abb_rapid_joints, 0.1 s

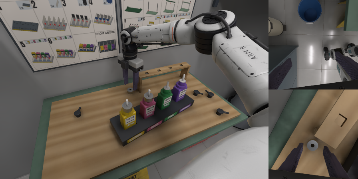R joints 102 33 -120 59 -68 75 98, 594 -305 74, 0 0 -100, -97 -24 0, 59. L joints 126 102 -122 143 -92 97 -137, 250 360 98, 0 0 -100, 0 -100 0, 128. Torso joints 390. Base. Head -32 42. Camera 141 -45 506, 63 -40 -67, -53 -85 0
T_ROB_R: MoveAbsJ [102.1,32.7,-120.5,59.5,-68.3,75.4,97.5], vmax, fine, tool0;
T_ROB_R: g_MoveTo 58.8;
T_ROB_L: MoveAbsJ [125.9,101.8,-122.1,142.9,-91.6,97.4,-137.0], vmax, fine, tool0;
T_ROB_L: g_MoveTo 128.0;
Set_torso [390.4];
Set_base [0.0,0.0,0.0];
Set_head [-32.0,41.8];

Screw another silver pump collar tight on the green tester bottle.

T_ROB_R: MoveAbsJ [102.1,32.8,-120.5,59.8,-68.5,75.0,97.7], vmax, fine, tool0;
Set_base [-0.2,0.0,0.0];
